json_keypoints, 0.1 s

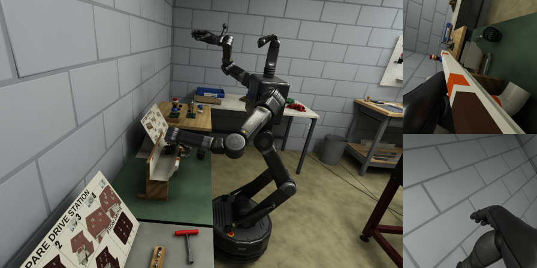R 452 -294 776, 94 30 -15, 34 -87 35, 96, tips 15 -12 123, 21 106 124, 4 106 125, -13 107 122, -28 104 102. L 531 204 158, 44 -26 -86, 36 93 -10, 40, tips 14 -18 125, 23 -72 125, 6 -73 125, -10 -42 56, -22 -42 51. Base. Camera 372 1330 772, -1 -92 -40, -100 -2 9
{"right": {"points": [338.7, -330.2, 794.6, 432.1, -243.4, 755.9, 471.2, -344.8, 796.5], "thumb": [14.9, -12.0, 123.1], "index": [21.1, 105.6, 124.2], "middle": [3.9, 106.3, 125.3], "ring": [-12.5, 106.7, 121.6], "little": [-28.2, 104.4, 102.2]}, "left": {"points": [477.8, 235.8, 260.8, 541.5, 231.8, 154.9, 520.0, 176.3, 161.0], "thumb": [13.7, -17.7, 124.6], "index": [23.5, -71.8, 125.4], "middle": [6.4, -73.3, 125.2], "ring": [-9.7, -42.5, 56.0], "little": [-21.9, -42.0, 50.6]}, "base": [0.0, 0.0, 0.000]}

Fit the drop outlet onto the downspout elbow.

{"right": {"points": [338.9, -330.1, 794.6, 432.3, -243.3, 755.8, 471.4, -344.7, 796.4]}, "left": {"points": [478.1, 236.2, 260.2, 539.0, 225.4, 154.9, 522.8, 183.5, 159.5], "thumb": [14.7, -23.7, 123.6], "index": [23.5, -69.8, 125.4], "middle": [6.4, -69.3, 124.2], "ring": [-9.9, -41.8, 56.4], "little": [-21.6, -42.0, 50.6]}, "base": [-0.3, 0.0, 0.000]}
